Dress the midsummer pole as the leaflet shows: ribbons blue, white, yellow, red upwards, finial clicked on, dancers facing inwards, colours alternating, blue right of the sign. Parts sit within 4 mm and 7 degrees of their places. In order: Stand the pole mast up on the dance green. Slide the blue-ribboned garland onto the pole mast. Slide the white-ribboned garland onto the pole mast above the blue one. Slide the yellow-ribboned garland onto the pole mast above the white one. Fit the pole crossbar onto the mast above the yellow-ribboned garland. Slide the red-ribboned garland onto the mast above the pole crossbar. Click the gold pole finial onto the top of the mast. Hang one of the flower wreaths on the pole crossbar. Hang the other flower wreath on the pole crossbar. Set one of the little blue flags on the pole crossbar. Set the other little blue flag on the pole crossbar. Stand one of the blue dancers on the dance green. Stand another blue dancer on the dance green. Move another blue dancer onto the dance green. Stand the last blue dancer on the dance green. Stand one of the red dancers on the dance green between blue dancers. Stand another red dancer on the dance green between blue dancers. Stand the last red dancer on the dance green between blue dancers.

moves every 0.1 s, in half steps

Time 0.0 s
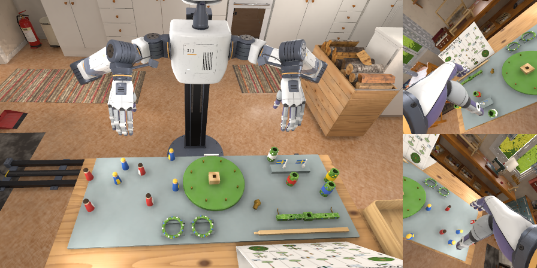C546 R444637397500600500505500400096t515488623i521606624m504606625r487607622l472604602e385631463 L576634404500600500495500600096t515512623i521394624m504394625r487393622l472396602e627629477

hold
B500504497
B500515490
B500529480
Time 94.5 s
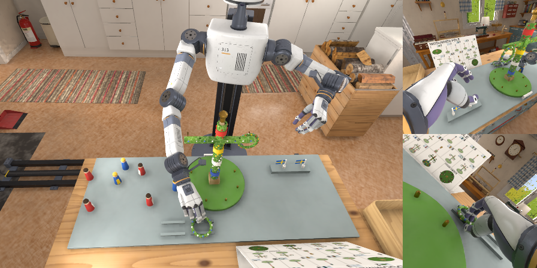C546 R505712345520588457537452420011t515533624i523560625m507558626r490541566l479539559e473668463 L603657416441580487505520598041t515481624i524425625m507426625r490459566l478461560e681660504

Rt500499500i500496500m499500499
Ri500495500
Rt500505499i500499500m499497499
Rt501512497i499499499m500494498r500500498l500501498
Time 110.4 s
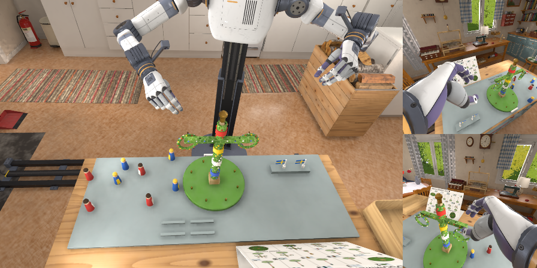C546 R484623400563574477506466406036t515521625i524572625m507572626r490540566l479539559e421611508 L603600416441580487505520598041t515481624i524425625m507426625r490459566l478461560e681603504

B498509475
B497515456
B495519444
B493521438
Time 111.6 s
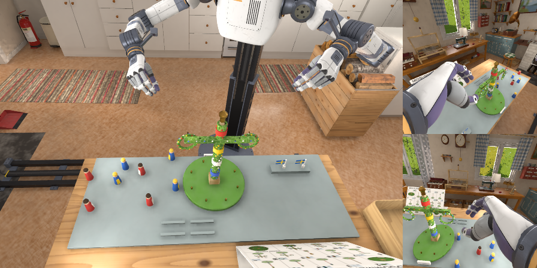C546 R462623423554574461481466408036t515521625i524572625m507572626r490540566l479539559e430611544 L581600407440580503531519593041t515481624i524425625m507426625r490459566l478461560e679603472

hold
L504526500501496490500t500496500i500504500m500505500
L504556500501490480500
L506590500500482468500t500496500i500504500
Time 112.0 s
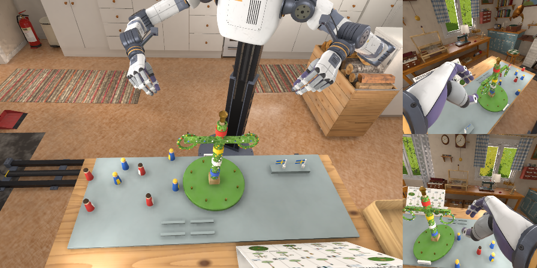C546 R462623423554574461482466408036t515521625i524572625m507572626r490540566l479539559e430611544 L582606407445584502529517594035t515478624i524428625m507429625r490459566l478461560e680602472

L508614501501478458500t500497500i500501500m500502499
L510624501499478456500t501489498i499505499m500506498r500500498l501500498e484508475
L510624499499480456500t500497500i499501500m500502500r500501500l501500500e458574477
L508628497499480456500t499501501i500501501m500499501e443596480
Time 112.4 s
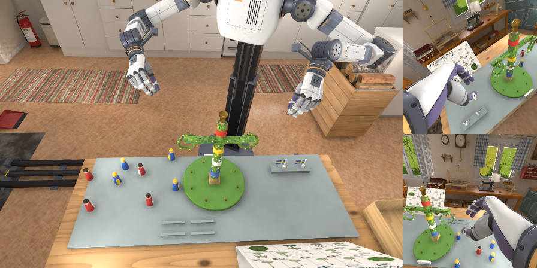C546 R462623423554574461481466408036t515521625i524572625m507572626r490540566l479539559e430611544 L585632407474596495518510598023t516471623i523432625m507434624r490460565l479461559e677606468

L508632495499482454500t499505501r500500501
L510634495497484456500
L514636497497486458500
L520636501497490462500
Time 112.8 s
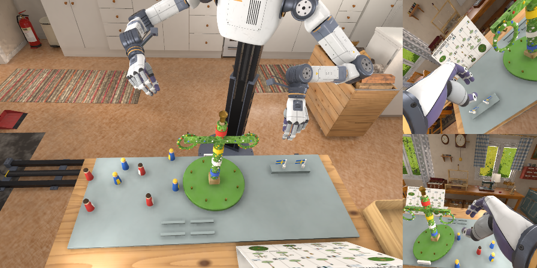C546 R462623423554575461481466408036t515521625i524572625m507572626r490540566l479539559e430611544 L589660406506600493508507599030t515475624i524431626m507431625r490460566l479461560e665622467

L524634502498492466500
L528630502498492468500
L528618502498494472500e469536514
L524594502497498482500
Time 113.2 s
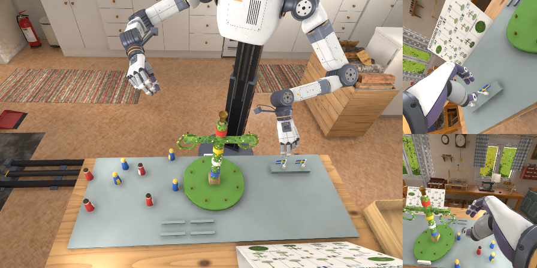C546 R462623423554575461481466408036t515521625i524572625m507572626r490540566l479539559e430611544 L595687406529595493504506600030t515476624i524431626m507431625r490460566l479461560e657633470

L518564497
L512534501
L506512500
hold
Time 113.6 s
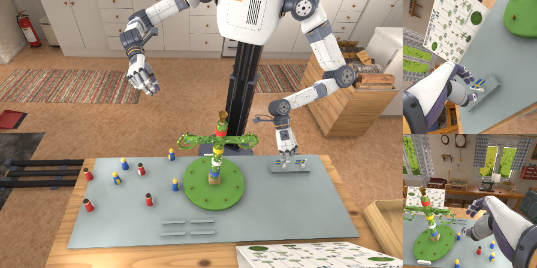C546 R462623423554574461481466408036t515521625i524572625m507572626r490540566l479539559e430611544 L598696406532594492505507600030t515476624i524431626m507431625r490460566l479461560e657634472

hold
L502510496
L506522496502498500500
L510532497
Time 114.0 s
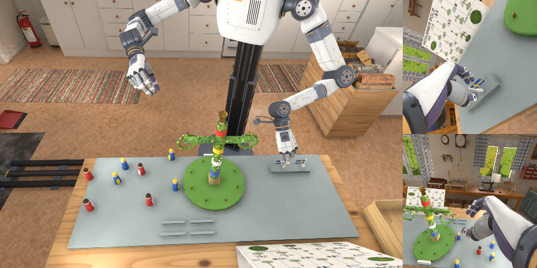C546 R462623423554574461481466408036t515521625i524572625m507572626r490540566l479539559e430611544 L599699406532594493504506600030t515476624i524431626m507431625r490460566l479461560e656635472

L512538495
L512540495
L510536497
L508528499
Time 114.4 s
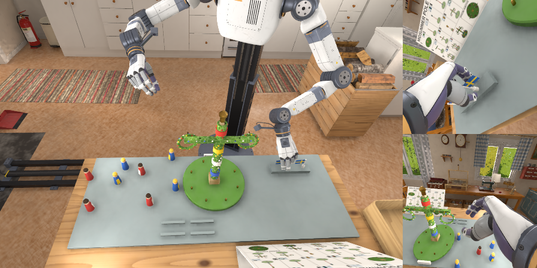C546 R462623423554574461481466408036t515521625i524572625m507572626r490540566l479539559e430611544 L601706405532594493504506600030t515476624i524431626m507431625r490460566l479461560e655636474

L508520499t500495500i500507499m500505500
hold
Lt500495500i500507500m500506500
Lt500496500i500505500m500506500
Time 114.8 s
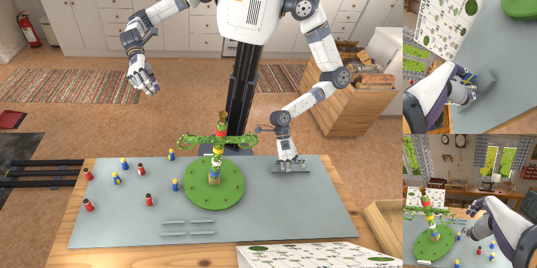C546 R462623423554574461481466408036t515521625i524572625m507572626r490540566l479539559e430611544 L602709405532594493504506600019t515471624i524438625m507436625r490460566l479461560e655637474

L500500500t500497500i500505500m500505500
Lt500497500i500506500m500506500
Lt500496500i500505500m500506500
Lt500496500i500505500m500506500
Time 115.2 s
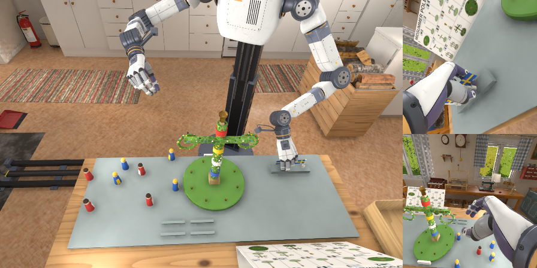C546 R462623423554574461481466408036t515521625i524572625m507572626r490540566l479539559e430611544 L602709405532594493504506600009t515468624i524444626m507443626r490460566l479461560e655637474

Lt500496500i500506500m500506500
Lt500498499i499502499m500502499
Lt501493498i499503498m499503498r500500498l500500499
Lt501488496i498504497m499504497r500500497l500500497
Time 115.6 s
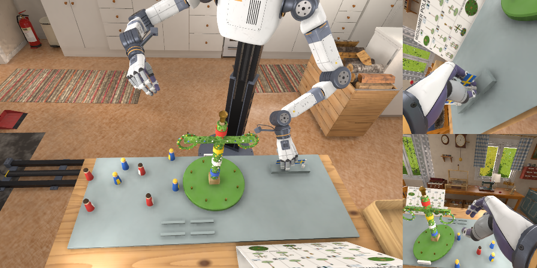C546 R462623423554574461481466408036t515521625i524572625m507572626r490540566l479539559e430611544 L602709405532594493504506600007t515467624i524446626m506446626r490460566l479461559e655637474

Lt501487496
L500496500i499506498m500505497r500500497
L500472500r500500497l501500498
L500444500l501499498e519478487
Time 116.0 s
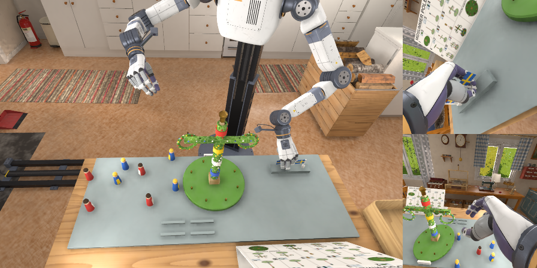C546 R462623423554574461481466408036t515521625i524572625m507572626r490540566l479539559e430611544 L602707405532594493504506600005t515465624i524446625m506446625r490460562l479461556e656636474

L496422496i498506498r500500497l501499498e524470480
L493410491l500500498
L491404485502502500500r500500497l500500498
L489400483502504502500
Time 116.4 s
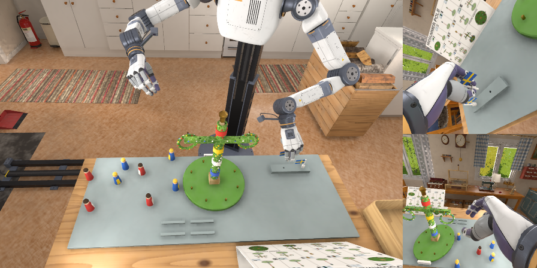C546 R462623423554574461481466408036t515521625i524572625m507572626r490540566l479539559e430611544 L601689403532595493504506600004t515465624i524446625m506446625r490460559l479460554e660630470

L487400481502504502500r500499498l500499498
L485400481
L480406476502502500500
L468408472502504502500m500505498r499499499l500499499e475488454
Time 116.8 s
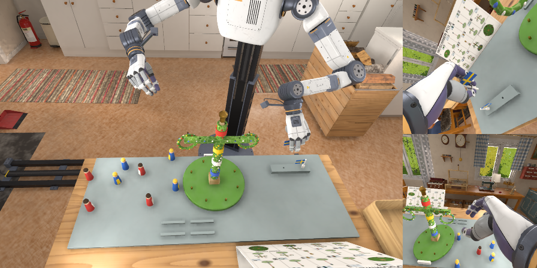C546 R462623423554574461481466408036t515521625i524572625m507572626r490540566l479539559e430611544 L597668399530595493507505600004t515465624i524446625m506446625r491459557l479459552e660625463

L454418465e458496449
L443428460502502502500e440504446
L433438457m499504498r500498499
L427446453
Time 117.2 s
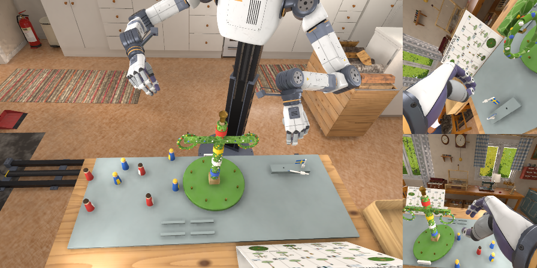C546 R462623423554575461482466408036t515521625i524572625m507572626r490540566l479539559e430611544 L586652391529596493508504600000t515459622i523450624m506449624r490458556l478458551e648626452

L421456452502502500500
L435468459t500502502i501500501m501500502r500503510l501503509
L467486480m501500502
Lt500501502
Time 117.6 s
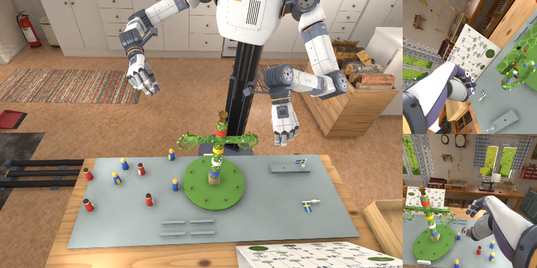C546 R461623423554574461481466408036t515521625i524572625m507572626r490540566l479539559e430611544 L573645383529596494509503600000t515460623i524449625m506449625r490460563l479461558e633626444

Lt500498501l500500502
L502498500500500500500i500499500
Lt500506502i501489503m499504496
Lt499521503i499472504m498512481
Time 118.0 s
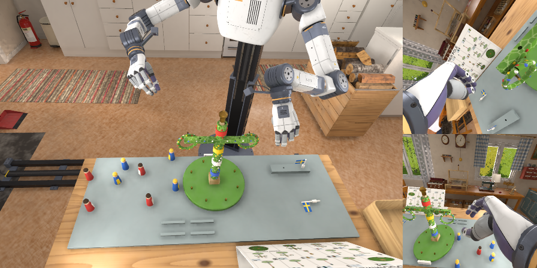C546 R462622423554574461482466408036t515521625i524572625m507572626r490540566l479539559e430611544 L574645383529596494509503600000t515460625i524446626m506450625r490460566l479461560e633626443

Lt498542501i495456501m498512464
Lt501536500i491458496m500505460
Lt501531496m501497471
Lt501518496i495486496
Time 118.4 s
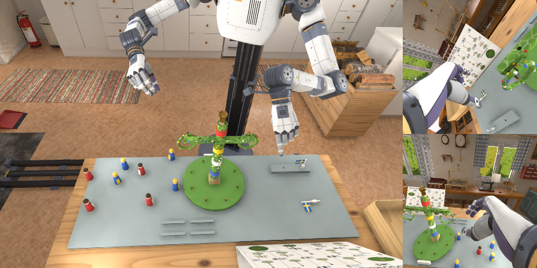C546 R462623423554574461481466408036t515521625i524572625m507572626r490540566l479539559e430611544 L573645383529596494509503600056t515501626i517400626m505460581r490460566l479461560e633626443

Lm501498496
L500502500m501498497
L504508498t500490501i499509502
L521526491500498500500t500489501i500517502
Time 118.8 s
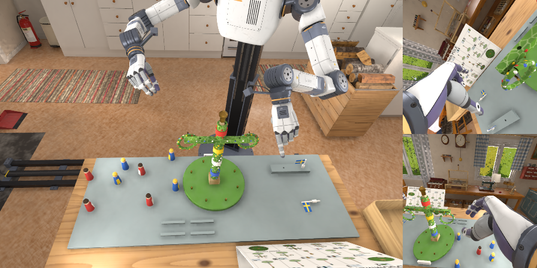C546 R462623423554574461481466408036t515521625i524572625m507572626r490540566l479539559e430611544 L574645383529596494509503600068t515510624i515396624m506457575r490460566l479461560e634626444

L541548485502496498500t500486501i500516501
L564576475502494498500t500489500i500510500
L577594467500492498500t500489500i500510500
L585602466500490498500t500489500i500511500
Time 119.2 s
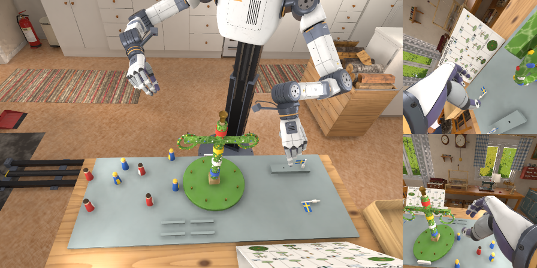C546 R462623423554574461481466408036t515521625i524572625m507572626r490540566l479539559e430611544 L586660378531595497505502600043t515493625i515414626m506457575r490460566l479461560e641628449

L587602466502490498500t500489500i500510500
L589602464500492496500t500490500i500512500e530500522
L589604466500492496500t500491500i500511500
L589606466500492496500t500491500i500506500
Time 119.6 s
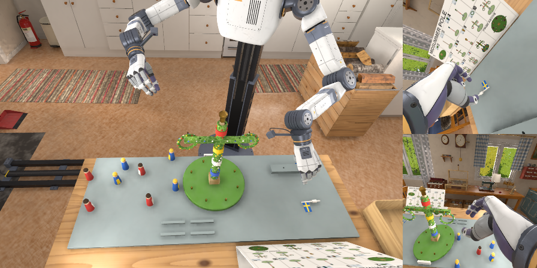C546 R462623423554574461481466408036t515521625i524572625m507572626r490540566l479539559e430611544 L604682371533594500498500600024t515481625i515429626m507457575r490460566l479461560e647628454

L583604468500492496500t500499499i500504499m500500499
L568592473500494496500t500500499
L554574480498496498500t500499499i500503499
L533556490498498498500t500493499i500506499m500500499r500499499l500500499
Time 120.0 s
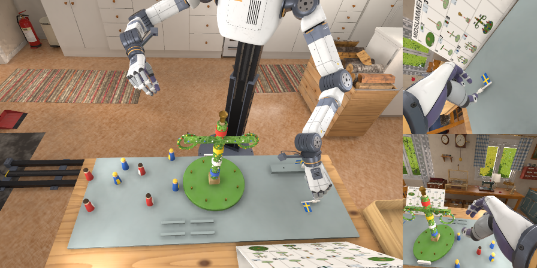C546 R462623423554575461481466408036t515521625i524572625m507572626r490540566l479539559e430611544 L620701365535594503493499600018t515478624i515433625m507457574r490460566l479461560e645631455

L520540497t501489499i501510498m500500497r500500497l500500497
L508518499t501490499i501510498m500500497r500500497l501500497
Lt500504501i500495501m500500502r500500501l500500501
Lt499505501i499491502m500500502r500500502l500500502
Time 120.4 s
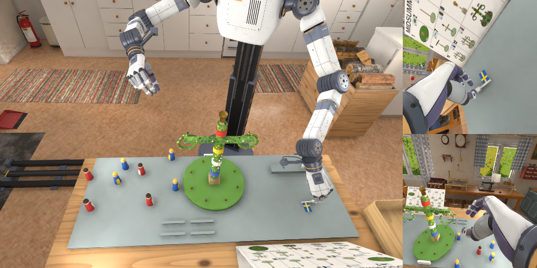C546 R462623423554574461481466408036t515521625i524572625m507572626r490540566l479539559e430611544 L623707365536593503493500600005t516469623i516442623m507457572r490460563l479461557e643632456

L498500500
Lm500500501r500500501
hold
hold
L498500500
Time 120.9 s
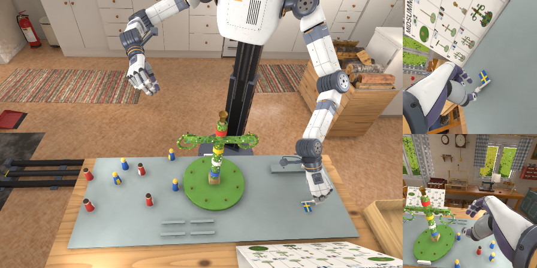C546 R462623423554574461481466408036t515521625i524572625m507572626r490540566l479539559e430611544 L622707365536593503493500600015t515474624i515433625m507457574r490460566l479461559e643632456

hold
hold
L504508500
L510520501
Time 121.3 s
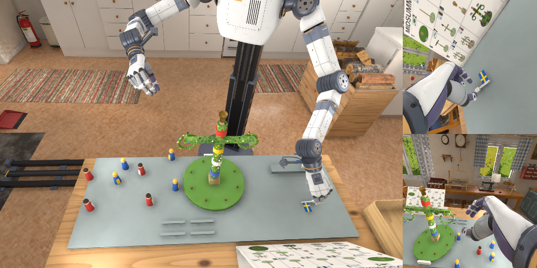C546 R462623423554574461481466408036t515521625i524572625m507572626r490540566l479539559e430611544 L623708365536593502493500600015t515474624i515433625m507457574r490460566l479461559e643633456

L514528501
L514532501
L510528501
L506520500t500496500i500505500
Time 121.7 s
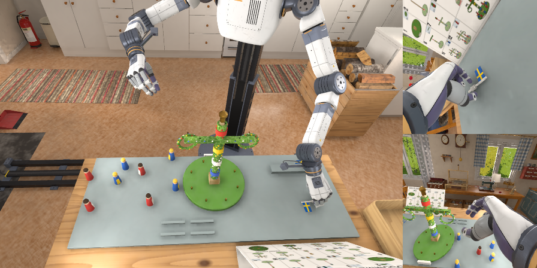C546 R462623423554574461481466408036t515521625i524572625m507572626r490540566l479539559e430611544 L625714365536593503493500600015t515474624i515433625m507457574r490460566l479461559e641634456

L504508500
Lt500496500i500505500
Lt500496500i500505500
Li500505500
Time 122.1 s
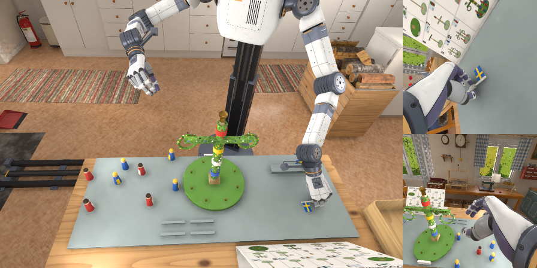C546 R462623423554574461481466408036t515521625i524572625m507572626r490540566l479539559e430611544 L626714365536593503493500600006t515469624i515439626m507457574r490460566l479461559e641634456

Lt500497500i501505500
Lt500497500i501505500
Lt500496500i501505500
Lt500499500i500503499
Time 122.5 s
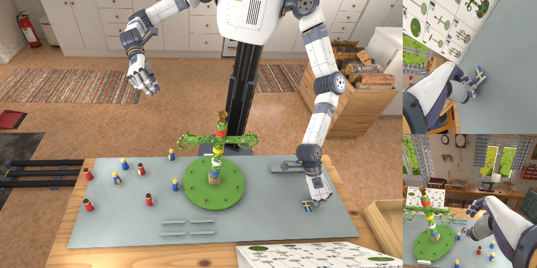C546 R462623423554574461481466408036t515521625i524572625m507572626r490540566l479539559e430611544 L626714365536593502493500600003t515467625i516443626m507457574r490460566l479461559e641634456

Lt501495498i501507497m500500498r500500498l500500499
L500502500t501492497i501509496m500500497r500500497l501500497
Li501507497m500500497
Lt500490498i501508498m500500497r500500497l501499497
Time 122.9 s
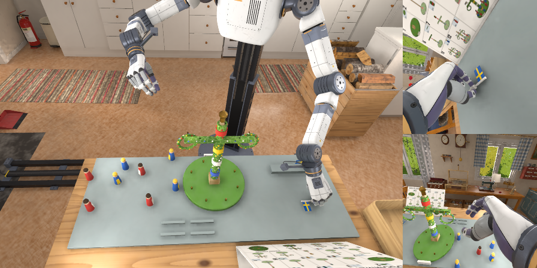C546 R462623423554574461481466408036t515521625i524572625m507572626r490540566l479539559e430611544 L626714365536593503493500600002t515467624i516444625m507457572r490460563l479461557e640634456

L500496500m500500497r500500497l501499497
L500474500t501491498m500500497
L500450500500500502500m500500497r500500497l500500498e532480500
L494440504498496504500e538478503
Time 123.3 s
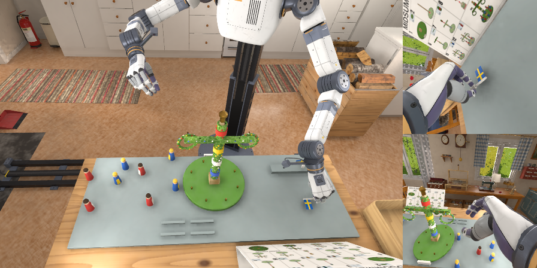C546 R462623423554574461481466408036t515521625i524572625m507572626r490540566l479539559e430611544 L625707365535594502493501600001t515466624i516444626m507456568r490460559l479460554e644632456

L485442507493492508500m500500497r500499497l500500498
L469444512485486517500
L453442515478482524500m500500497l500499498
L444446520474478528500
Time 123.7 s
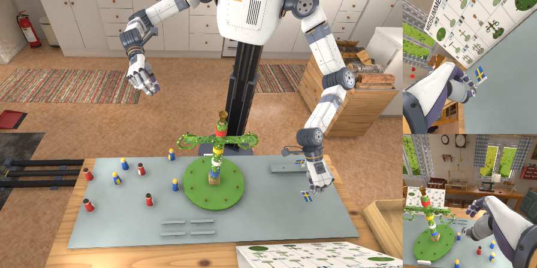C546 R462623423554574461481466408036t515521625i524572625m507572626r490540566l479539559e430611544 L617695367522597493481511598001t515466624i516444626m507456565r490459557l479460552e650631460

L442448522474476528500m500499498r499499499l500499499
L442450522474474530500
L442448520474476530500
L442448520474476528500m500499499r500498499l500499500
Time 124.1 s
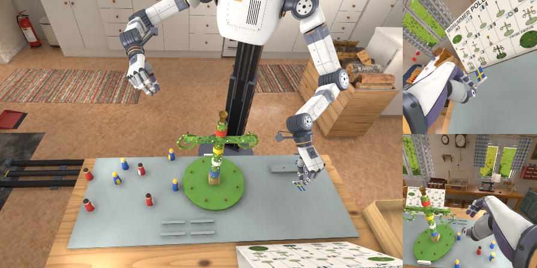C546 R462623423554574461481466408036t515521625i524572625m507572626r490540566l479539559e430611544 L604684371504597476461523589002t515466624i516444626m507455564r490458556l478459551e650636466

L445444518474476526500e476526520
L447442518474476524500e473526516
L449440518476476524500t501492498i502509497e467526516
L451440519476478522500
